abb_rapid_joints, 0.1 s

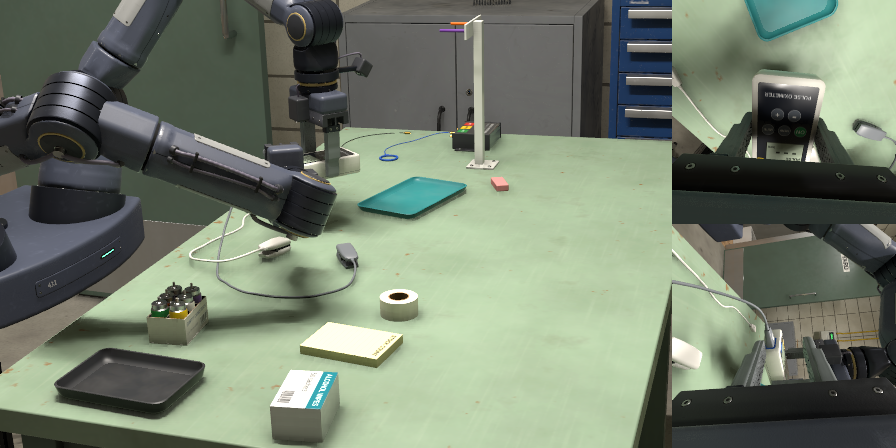R joints -1 72 19 57 39 96 -25, 480 87 955, -64 77 -7, -2 7 100, 42. L joints 9 29 18 91 -31 67 -105, 491 226 928, -1 0 -100, 81 -59 0, 65. Torso joints 455. Camera 1268 -1308 1417, -42 85 -33, 90 43 -5
T_ROB_R: MoveAbsJ [-1.1,71.7,19.4,56.5,39.5,95.5,-24.9], vmax, fine, tool0;
T_ROB_R: g_MoveTo 42.0;
T_ROB_L: MoveAbsJ [9.5,29.0,18.1,91.2,-31.0,67.1,-105.3], vmax, fine, tool0;
T_ROB_L: g_MoveTo 64.6;
Set_torso [454.8];

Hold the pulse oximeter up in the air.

T_ROB_R: MoveAbsJ [-1.7,74.5,20.5,54.9,40.6,95.2,-26.1], vmax, fine, tool0;
T_ROB_L: MoveAbsJ [9.0,30.3,20.1,87.4,-31.6,70.4,-113.0], vmax, fine, tool0;
T_ROB_L: g_MoveTo 54.7;
